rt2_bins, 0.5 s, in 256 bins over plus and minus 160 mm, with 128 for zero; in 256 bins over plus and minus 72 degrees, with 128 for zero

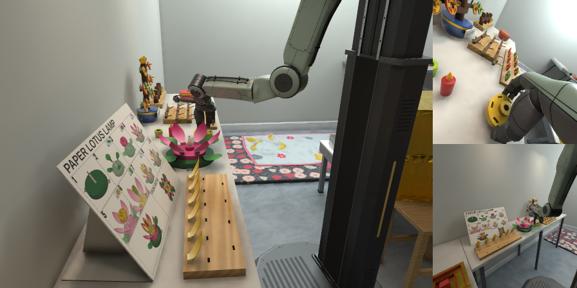R 374 -422 32, -1 -2 -100, -36 -93 2, 78, tips 19 7 149, 31 104 150, 8 103 150, -14 49 74. Base. Camera 572 877 517, -18 -91 -38, -98 20 0

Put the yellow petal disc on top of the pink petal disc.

0 144 167 203 128 128 143 116 128 128 128 128 127 128 128 128 128 128 129 125 128 128 128
